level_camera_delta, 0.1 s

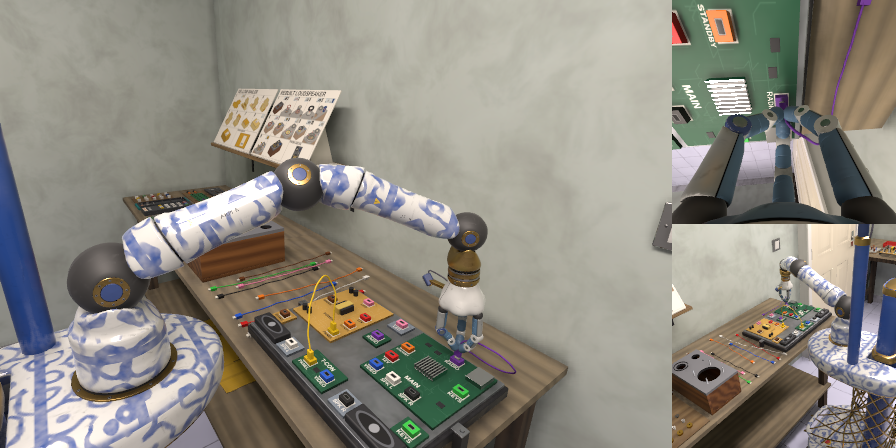R 271 491 671, 8 100 2, 99 -8 9, 1, tips 0 -8 147, 7 4 147, -8 3 147. Base. Camera 588, 1 33 95, 100 -2 0

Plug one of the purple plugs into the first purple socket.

R499508500500500501499t500501500i486494492m518496490 B500500500
